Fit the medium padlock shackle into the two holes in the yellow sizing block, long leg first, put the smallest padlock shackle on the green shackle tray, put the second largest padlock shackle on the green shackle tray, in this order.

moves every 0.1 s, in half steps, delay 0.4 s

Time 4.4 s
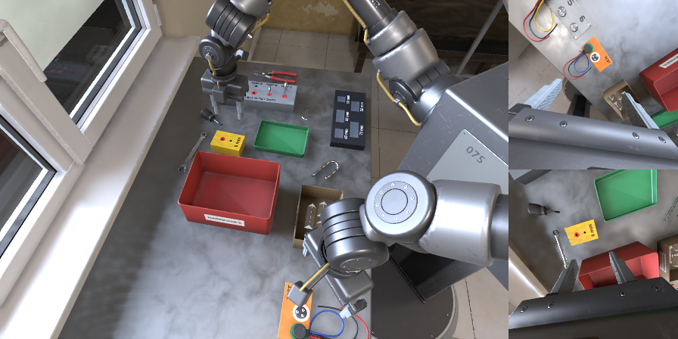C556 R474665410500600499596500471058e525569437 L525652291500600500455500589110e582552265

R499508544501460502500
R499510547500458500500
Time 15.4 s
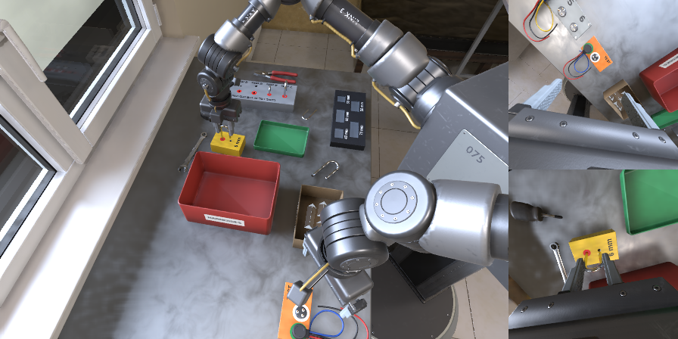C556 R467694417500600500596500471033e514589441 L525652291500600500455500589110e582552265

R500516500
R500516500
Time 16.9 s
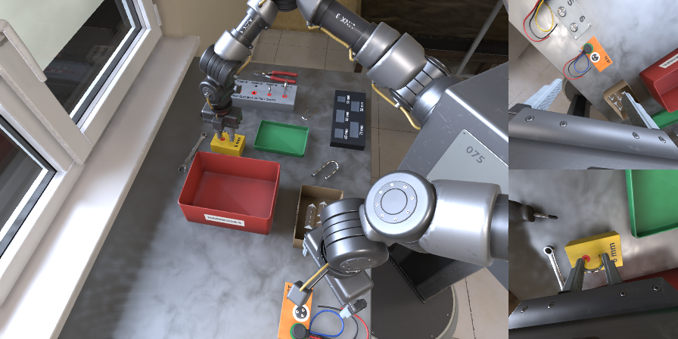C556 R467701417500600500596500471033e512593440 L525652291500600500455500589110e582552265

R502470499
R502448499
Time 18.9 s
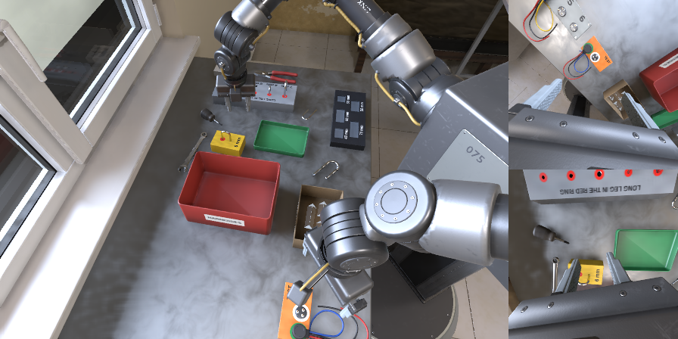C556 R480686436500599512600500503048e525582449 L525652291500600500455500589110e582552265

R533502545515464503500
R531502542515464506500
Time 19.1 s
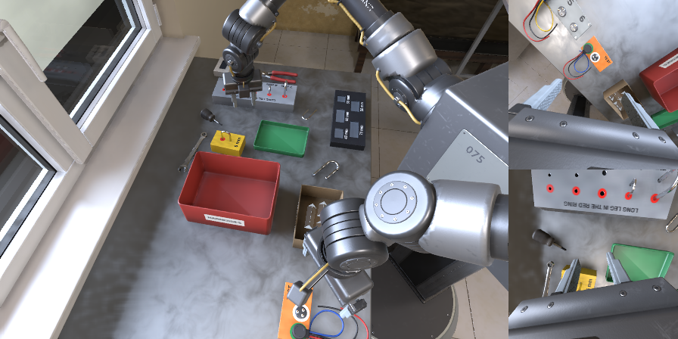C556 R484686442497599517599500516048e529581452 L525652291500600500455500589110e581552265

R528502539513464507500
R528502539513462507500
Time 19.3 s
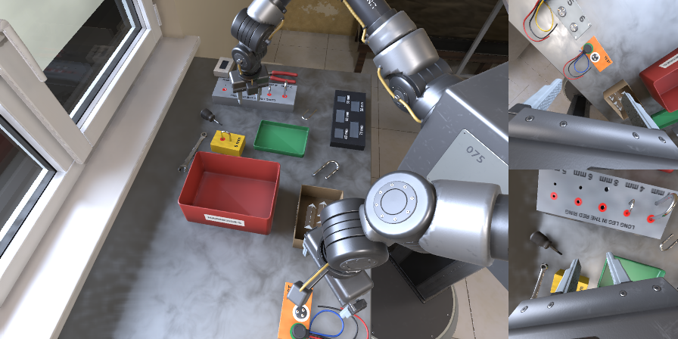C556 R487687446493597521596500528048e532580454 L525652291500600500455500589110e581552265

R527504534512464508500
R528504532512464508500
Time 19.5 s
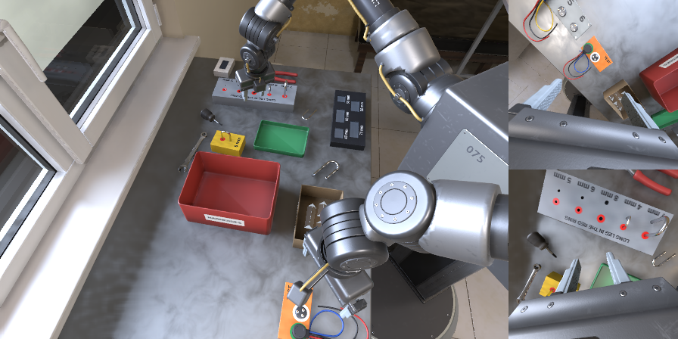C556 R490687451489596525592500540048e536579456 L525652291500600500455500589110e581552265

R527504530510464510500
R527504530510464510500
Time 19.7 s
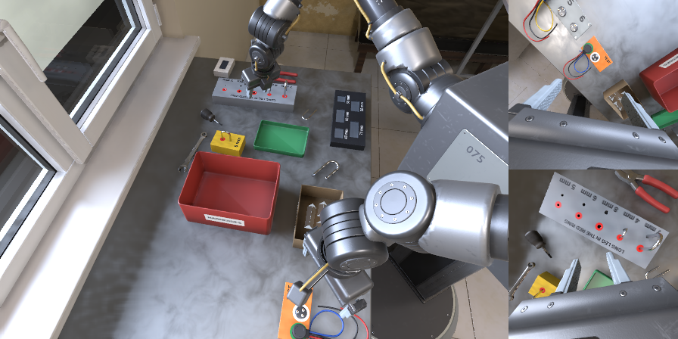C556 R493687455483595528586500552048e540578459 L525652291500600500455500589110e581552265

R525504528510464512500
R523504525510464512500
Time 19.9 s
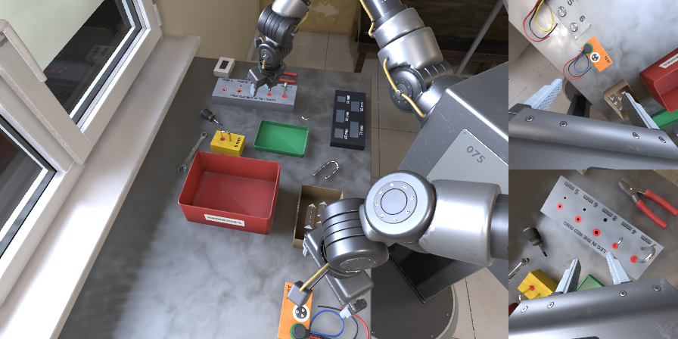C556 R496688458477593529578500562048e545577461 L525652291500600500455500589110e581552265

R522504524507462512500
R522504521507462512500
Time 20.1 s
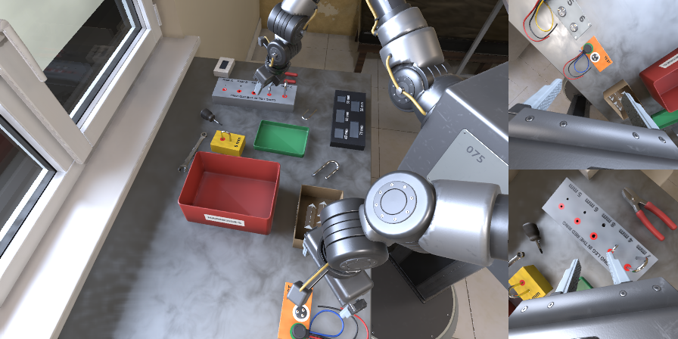C556 R498688461470591529570500572048e550577463 L525652291500600500455500589110e581552265

R522506521506462513500
R519508518506464513500
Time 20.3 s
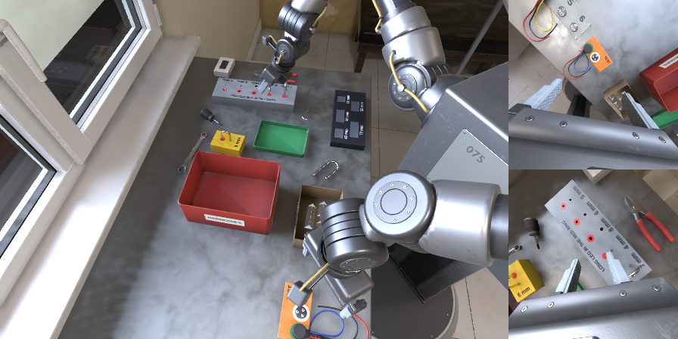C556 R501689464463589528560500580048e556577466 L525652291500600500455500589110e581552265

R517508515506464513500
R512508508504470512500
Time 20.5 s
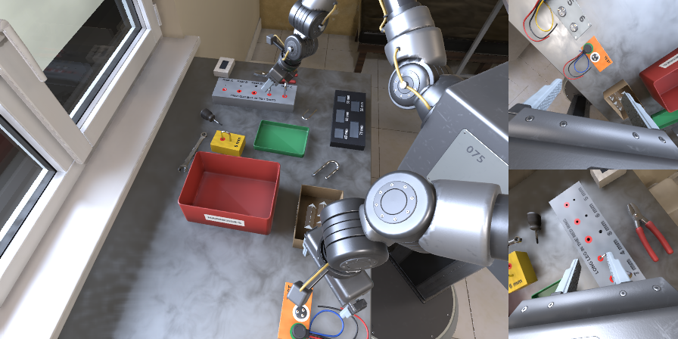C556 R503689467456586525549500587048e563577468 L525652291500600500455500589110e581552265

R508506507502478509500
R502504503501488504500
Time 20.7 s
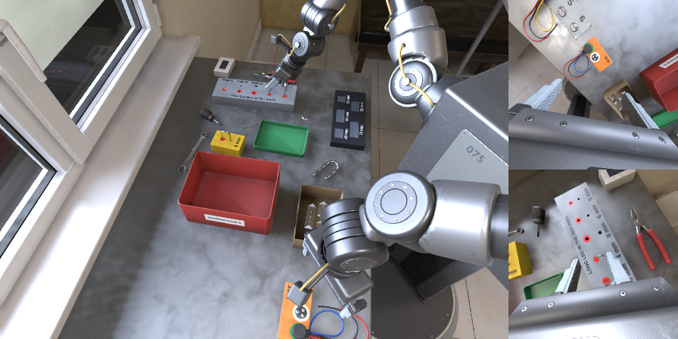C556 R505690469449584520538500593048e571579471 L525652291500600500455500589110e581552265

hold
hold
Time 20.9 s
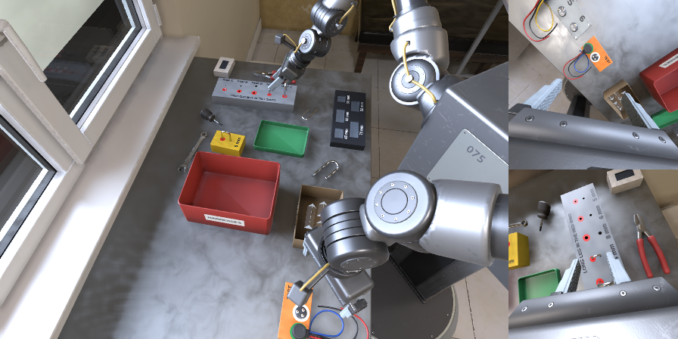C556 R507691470443581516526500596048e578582473 L525652291500600500455500589110e581552265

hold
R491520502
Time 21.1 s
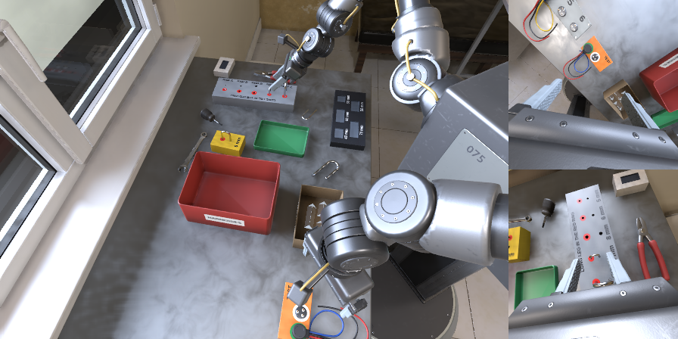C556 R507691470440579512520500598048e583584474 L525652291500600500455500589110e581552265

R484538502500498500500
R481546502
R488536502
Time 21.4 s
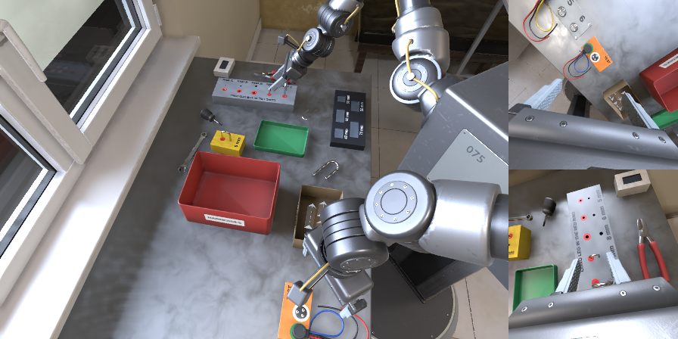C556 R507692470440579512519500598048e584584475 L525652291500600500455500589110e581552265

hold
R502504499
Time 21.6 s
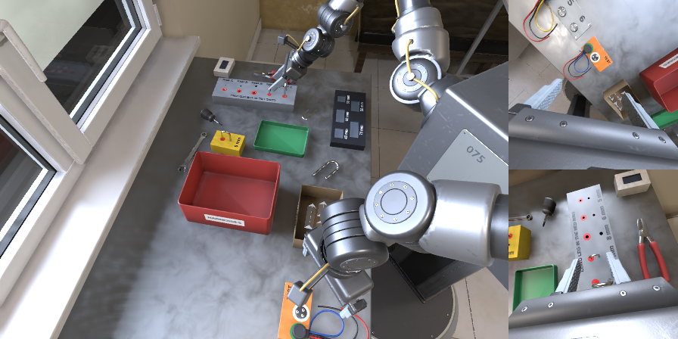C556 R507692470440579512519500598048e583585475 L526652290500600500455500589110e581552265

hold
R502500499500500500460
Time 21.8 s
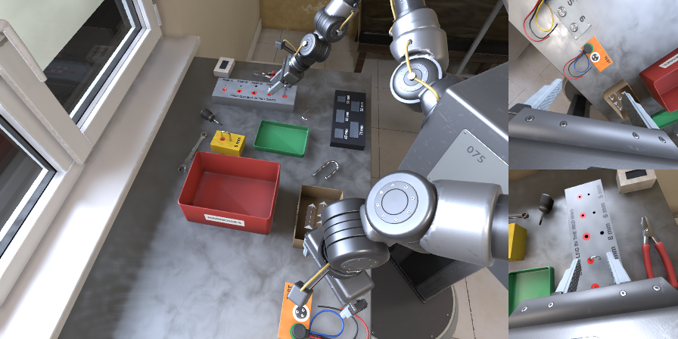C556 R505697471440579511518500598048e580589477 L525652291500600500455500589110e581552265

R500500500500500500460
R500500500500500500460
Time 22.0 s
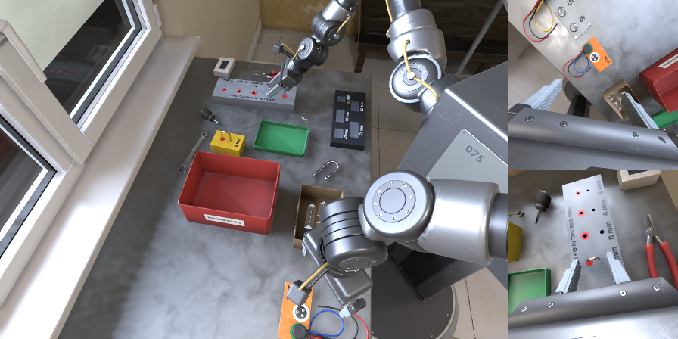C556 R504700471440579511518500598048e578591477 L525652291500600500455500589110e581552265

R500500500500500500466
hold
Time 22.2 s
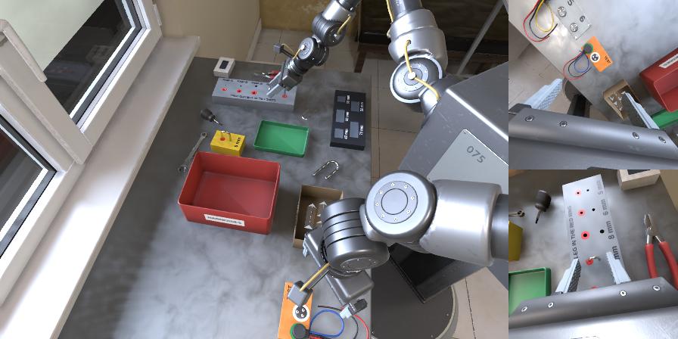C556 R504700471440579511518500598048e578591477 L526652290500600500455500589110e581552265

hold
hold
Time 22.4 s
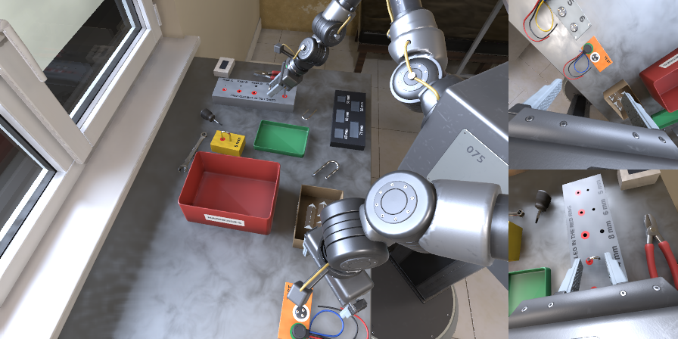C556 R504700471440579511518500598034e578591477 L525652291500600500455500589110e581552265

hold
R502480499
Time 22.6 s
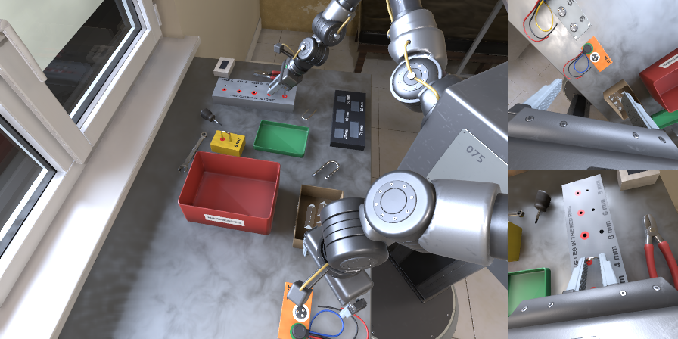C556 R504700471440579511518500598023e578591477 L525652291500600500455500589110e581552265

R502460499
R502440499
R500438497500502497500
R503446490496506485500
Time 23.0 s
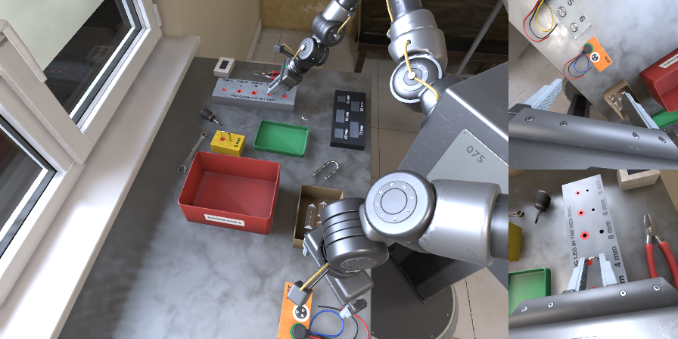C556 R504700471440579511518500598023e578591477 L525652291500600500455500589110e581552265

R507460479493512472500
R511476468493516465500
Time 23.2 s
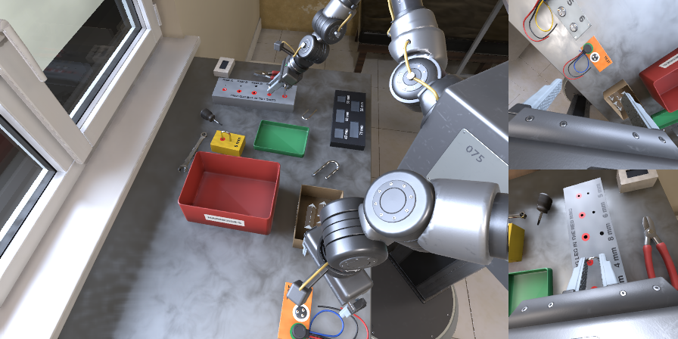C556 R504696471440579511518500598023e580588476 L525652291500600500455500589110e581552265

R513486456491516463500
R516494449488516463500
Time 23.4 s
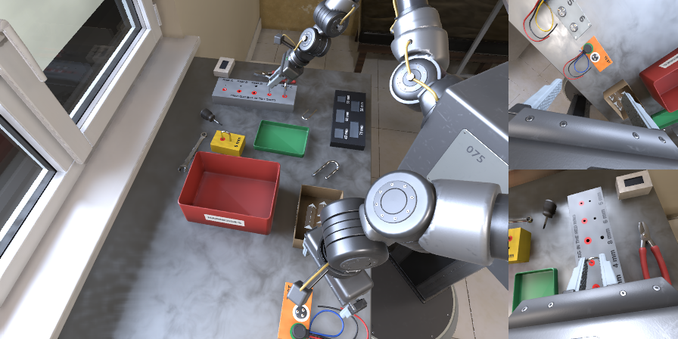C556 R504690471440579511519500598023e582583474 L526652291500600500455500589110e581552265

R518498445488516463500
R516502443487516462500
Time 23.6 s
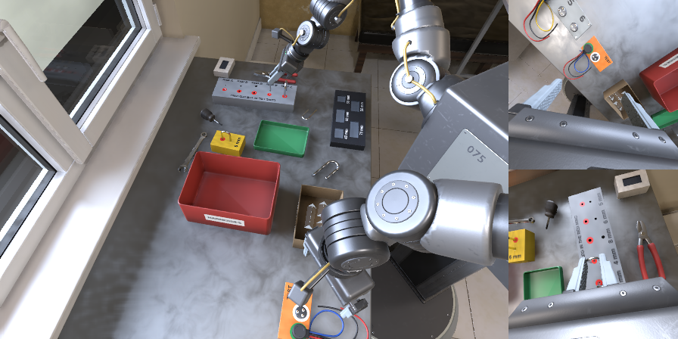C556 R505686469448584511522501598023e579577470 L526652291500600500455500589110e581552265

R515506442486516463500
R515508442484516464500
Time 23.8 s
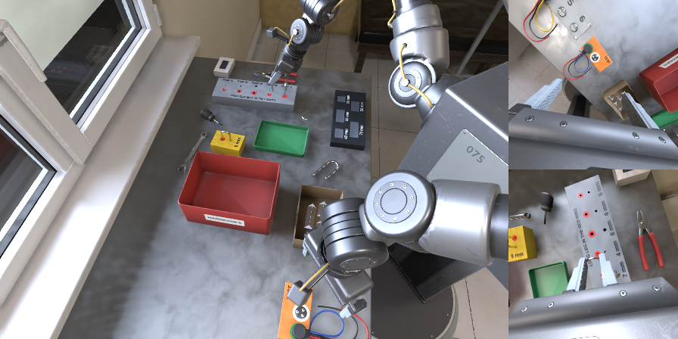C556 R506684465459591512528500596023e572571466 L525652291500600500455500589110e581552265

R518510442484516467500
R518510442483516465500
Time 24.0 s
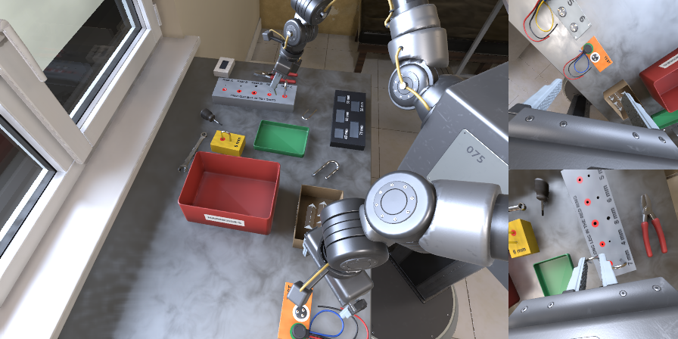C556 R508684460471595510533500594023e566569463 L525652291500600500455500589110e581552265

R518512442481516467500
R516514443481516467500
